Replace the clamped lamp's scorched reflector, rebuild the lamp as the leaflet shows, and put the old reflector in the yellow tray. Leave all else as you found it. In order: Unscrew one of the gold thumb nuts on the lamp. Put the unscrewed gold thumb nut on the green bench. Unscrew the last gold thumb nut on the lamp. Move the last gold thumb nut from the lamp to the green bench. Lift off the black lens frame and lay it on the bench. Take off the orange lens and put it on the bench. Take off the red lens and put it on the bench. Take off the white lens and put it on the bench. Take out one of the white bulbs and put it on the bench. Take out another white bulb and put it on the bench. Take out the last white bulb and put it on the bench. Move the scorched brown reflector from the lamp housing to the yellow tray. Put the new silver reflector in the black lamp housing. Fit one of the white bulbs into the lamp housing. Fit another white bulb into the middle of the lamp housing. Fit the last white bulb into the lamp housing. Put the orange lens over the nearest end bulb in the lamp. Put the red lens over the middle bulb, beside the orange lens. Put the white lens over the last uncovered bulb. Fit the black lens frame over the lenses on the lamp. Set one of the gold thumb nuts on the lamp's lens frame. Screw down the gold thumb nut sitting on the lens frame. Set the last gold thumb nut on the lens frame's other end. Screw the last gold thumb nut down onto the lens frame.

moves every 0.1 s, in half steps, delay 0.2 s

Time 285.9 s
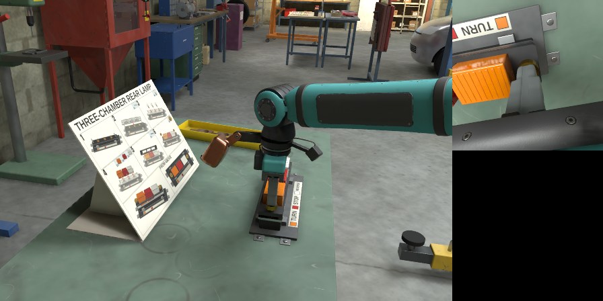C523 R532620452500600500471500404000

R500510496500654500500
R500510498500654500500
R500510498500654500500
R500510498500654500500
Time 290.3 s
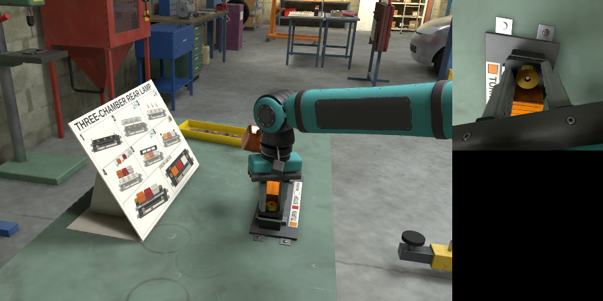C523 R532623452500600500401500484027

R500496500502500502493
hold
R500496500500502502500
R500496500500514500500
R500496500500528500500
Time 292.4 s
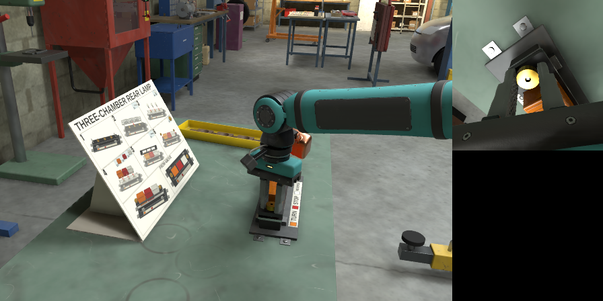C523 R532623452500600500417500556025

R502498498500502500509
hold
hold
R502496498500498500500
R502496498500486500500
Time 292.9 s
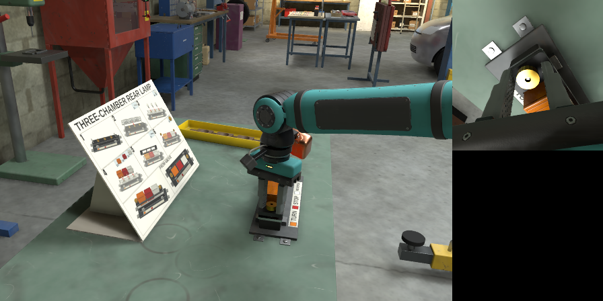C523 R532623452500600500418500557034

R502494498500472500500
R502494500500460500500
R502496500500456502500
R502496498500454502500
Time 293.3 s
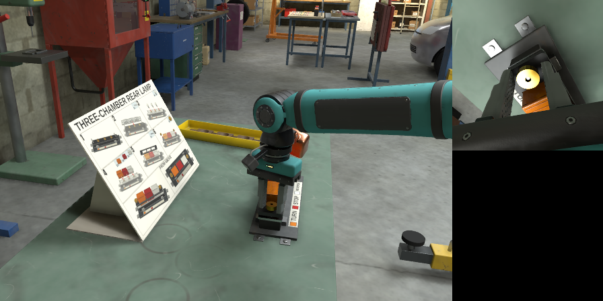C523 R532623452501600500413501550034

R502498498500454502500
R502498498502454500500
R502498498502454500500
R504498498500454500500
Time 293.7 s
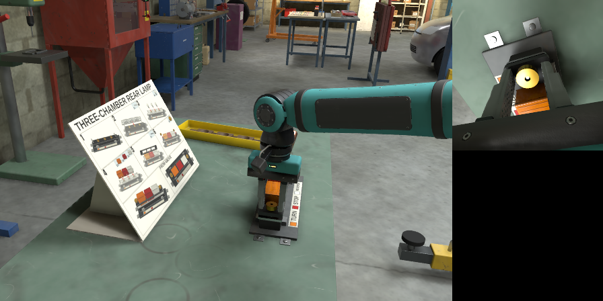C523 R532622452500600500403500526034

R504496498500454500500
R504498498500454500500
R502498498500456500500
R502500498500468500500
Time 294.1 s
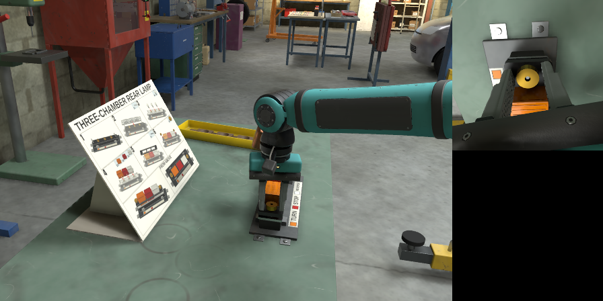C523 R532622452500600500400500501034

hold
hold
hold
hold
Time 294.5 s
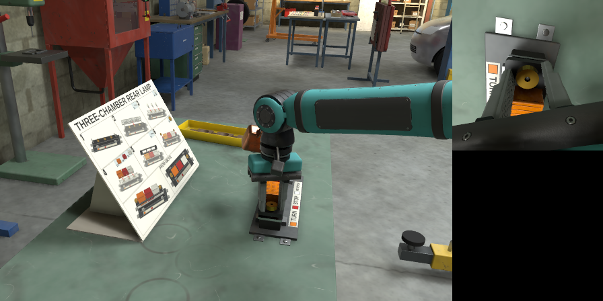C523 R532623452501600500401501484034

R502498500500500502493
hold
R502498498500500500493
R502498498
hold
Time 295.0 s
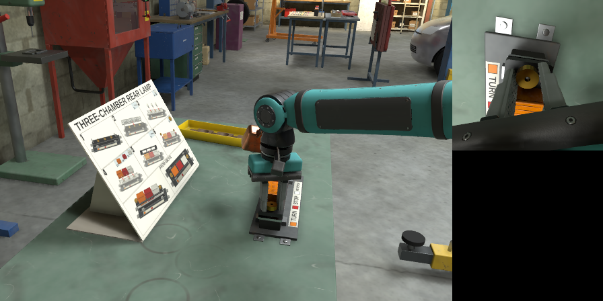C523 R532623452500600500401500484027

R502498498500500500493
R500498498500508500500
R500498498500522500500
R500498498500536500500
R500498498500544502504
